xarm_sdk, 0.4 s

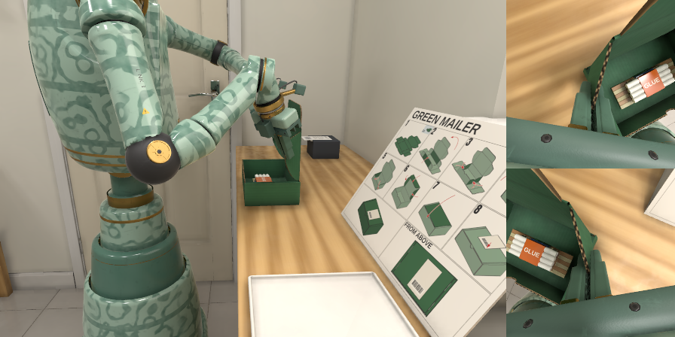R 414 -170 149, 40 23 -89, 49 -87 0, 3. L 448 88 148, 32 -31 -89, -70 -71 0, 3. Base. Camera 188 -922 346, 17 94 -29, 98 -18 0
right.set_servo_cartesian([413.6, -169.9, 149.2, 180.0, -27.2, 29.6])
right.set_gripper_position(19)
left.set_servo_cartesian([447.9, 88.2, 147.9, -179.7, -26.7, -44.6])
left.set_gripper_position(19)
base.move(0.0, 0.0, 0.0)

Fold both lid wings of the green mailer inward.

right.set_servo_cartesian([404.1, -144.9, 145.3, 180.1, -30.5, -2.1])
right.set_gripper_position(0)
left.set_servo_cartesian([432.7, 66.2, 144.7, -180.0, -29.9, -13.2])
left.set_gripper_position(0)
